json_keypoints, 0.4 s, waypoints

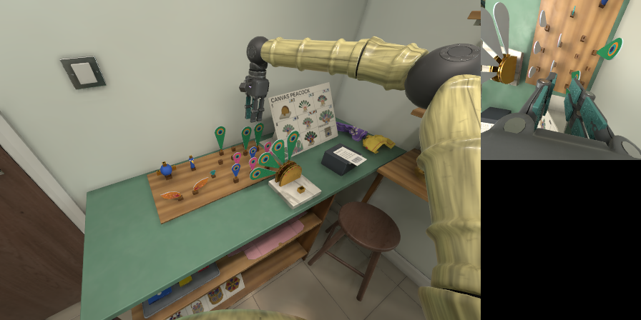R 866 -56 239, -5 4 -100, 87 50 -2, 26. Base. Head 0 39. Camera 136 -1 595, 78 0 -63, 0 -100 0
{"arm": {"points": [871.6, -61.3, 359.1, 846.3, -67.6, 239.7, 886.1, -44.6, 239.0]}, "base": [0.0, 0.0, 0.000], "head": [-0.002, 0.679]}

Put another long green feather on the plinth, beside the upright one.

{"arm": {"points": [902.6, -27.3, 316.7, 879.9, -34.9, 196.9, 919.9, -12.2, 196.7]}}
